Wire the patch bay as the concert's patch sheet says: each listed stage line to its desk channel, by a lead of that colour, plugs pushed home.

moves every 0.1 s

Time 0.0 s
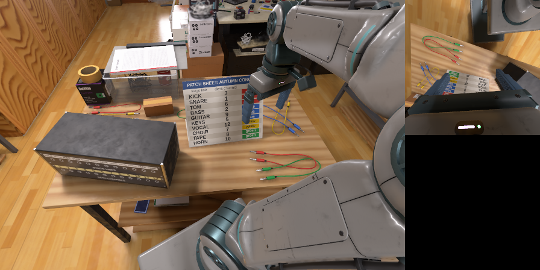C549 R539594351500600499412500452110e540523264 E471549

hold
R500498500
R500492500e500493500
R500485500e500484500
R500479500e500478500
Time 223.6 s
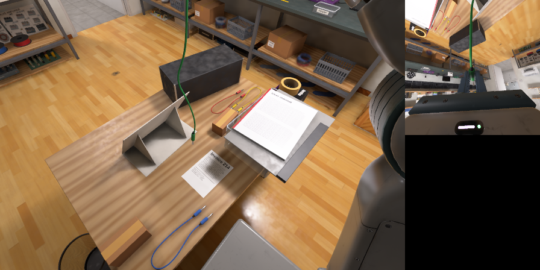C553 R491523373495571571400500493013e545526275 E542553

R501498500500501500500
R500500500
hold
hold
hold
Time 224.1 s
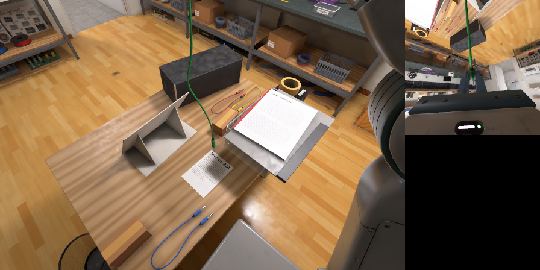C553 R491523373496571571400500494013e544526275 E542553

hold
hold
hold
hold
hold
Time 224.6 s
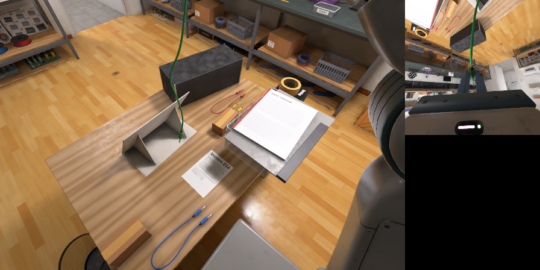C553 R491523373496571571400500494013e544526275 E542553

hold
hold
hold
B499500501
B492500505
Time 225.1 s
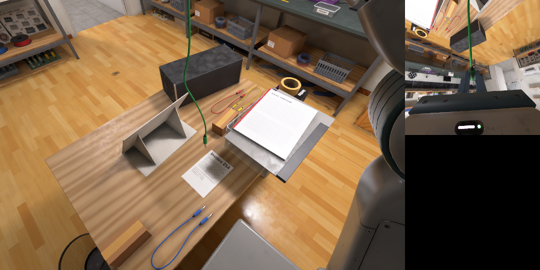C553 R491523373496571571400500494013e544526275 E542553

B479500514
B464499525
B451498534
R497498497 B443498539
R499499498 B439498539
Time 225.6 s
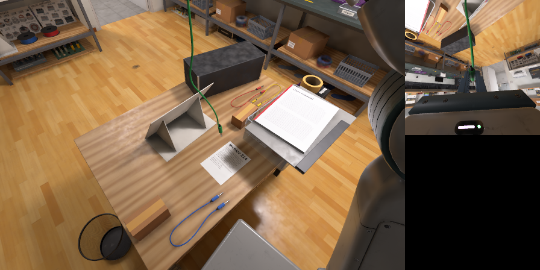C553 R491523373496571571400500494013e544526275 E542553

B441498538
B447498536
B456499529
B469499520
B484500509
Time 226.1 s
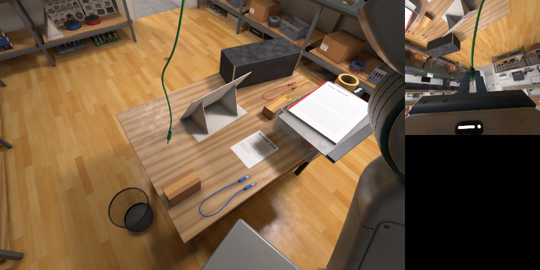C553 R491523373496570571400500494013e545526275 E542553

R504501503 B495500500
B495500492
B490500487
B483500482
B478500477
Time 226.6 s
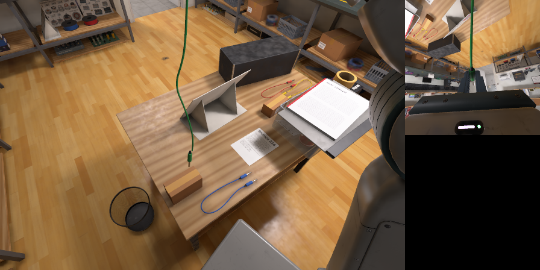C553 R491523373496571571400500494013e544526274 E542553

R501500500 B472501470
B467501464
R501499499 B462501460
B458502456
B453502450
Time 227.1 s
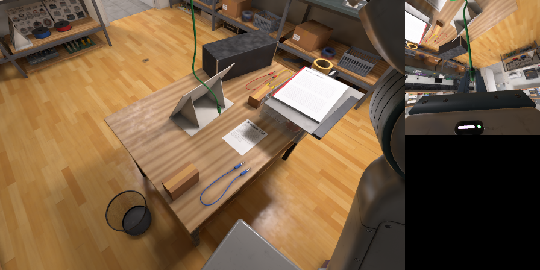C553 R491523373496571571400500494013e544526273 E542553

B449503446
B445503443
B441503438
B437504435
B434504431
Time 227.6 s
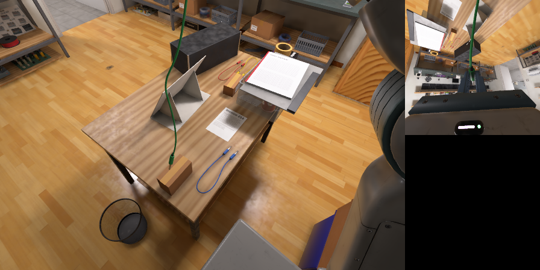C553 R491523373496571571400500494013e544526272 E542553

B432505428
R500500500 B430505427
R501500500 B428505424
B426506424
B425506421
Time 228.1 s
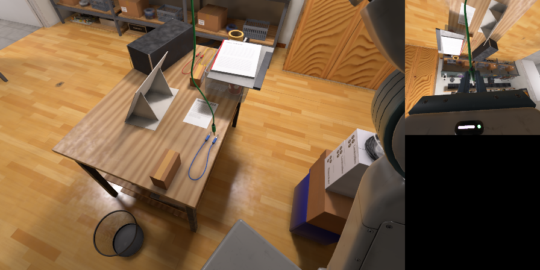C553 R492523373496571571400500494013e545526275 E542553

B424506421
B423506422
B423506421
B424506422
B425506423
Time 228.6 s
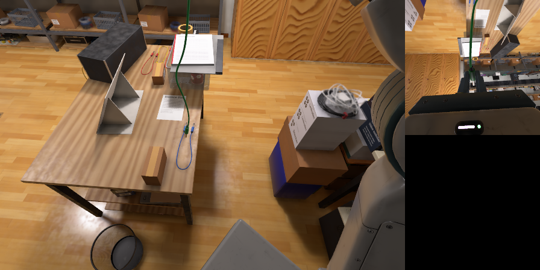C553 R492523373496570571400500494013e545526275 E542553

B426506423
B427506425
B429505428
B431505431
B434505432
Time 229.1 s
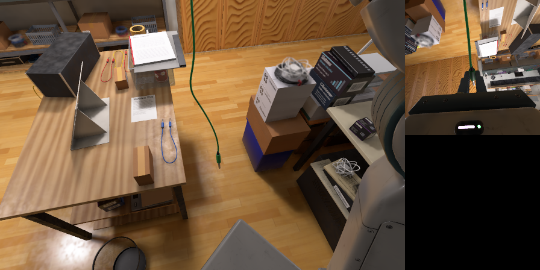C553 R492523373496571571400500494013e545526275 E542553

B437505434
R500500501 B441504439
B445504444
R499500500 B448504448
B452503452
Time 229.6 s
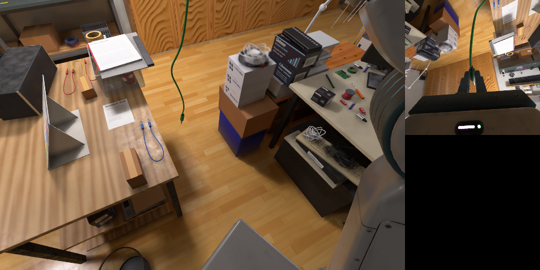C553 R492523373496571571400500494013e545526275 E542553

B457503459
B462502464
B466502469
R500500500 B471501475
B477501481
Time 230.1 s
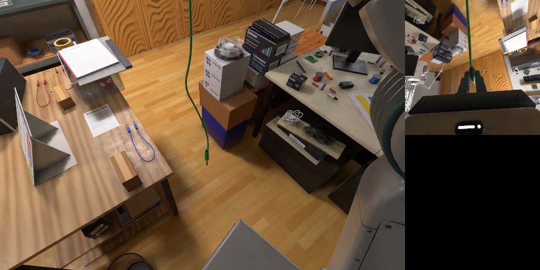C553 R492523373496571571400500494013e545526275 E542553

B483501487
R500500501 B488501490
B493501494
R500500500
hold
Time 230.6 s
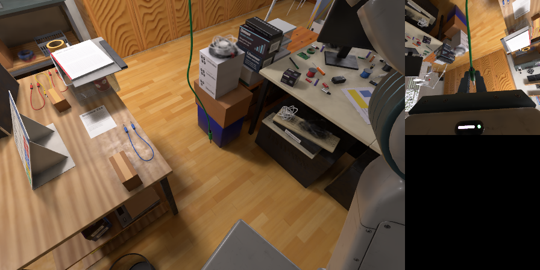C553 R491523373496571571400500494013e544526275 E542553

hold
hold
hold
hold
hold
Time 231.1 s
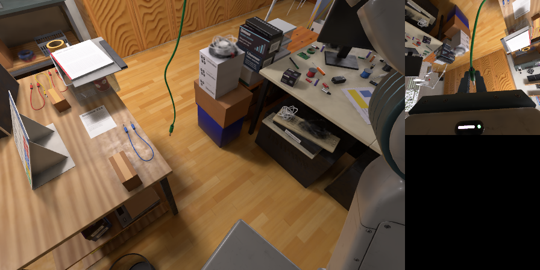C553 R491523373496571571400500494013e544526275 E542553

hold
hold
B500500500
hold
hold
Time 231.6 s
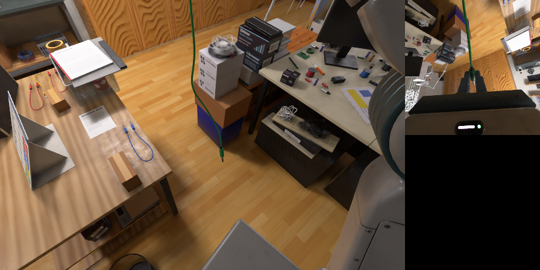C553 R491523373496571571400500494013e544526275 E542553

hold
B499500500
B495500498
B488500496
B481500495
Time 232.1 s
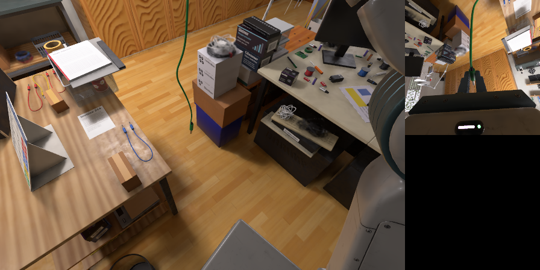C553 R491523373496571571400500494013e544526274 E542553

B474500495
B467500494
B461500492
B456500490
B451500487
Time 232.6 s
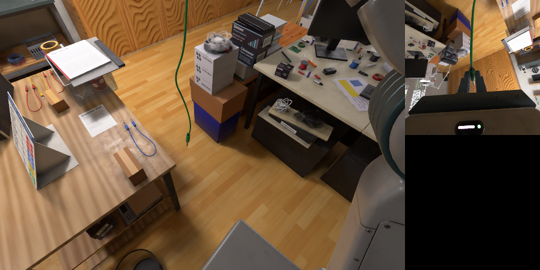C553 R491523373496571571400500494013e544526275 E542553

B445500484
B440500481
B437500479
B434500476
R501500500 B431501474
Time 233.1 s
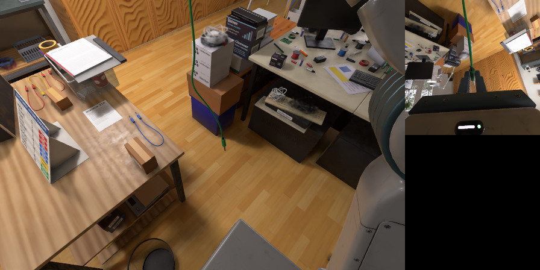C553 R491523373496571571400500494013e544526275 E542553

B428501471
B426501471
B425501472
B425501471
B425501470
